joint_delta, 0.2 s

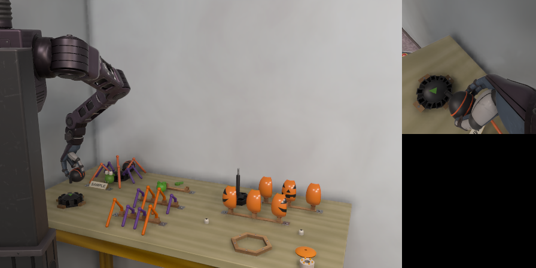R joints 72 17 -116 70 88 -47 -13, 468 -45 91, -20 -42 -89, 29 84 -46, 44, tips 12 8 105, 20 65 105, 5 66 105, -9 36 47, -18 35 43. Torso joints 839. Base. Camera -1007 -462 611, 97 -4 -24, -4 -100 0

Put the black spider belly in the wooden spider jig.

R483458515449526474381485t502526495i499487498m499487497r500500500l500500500
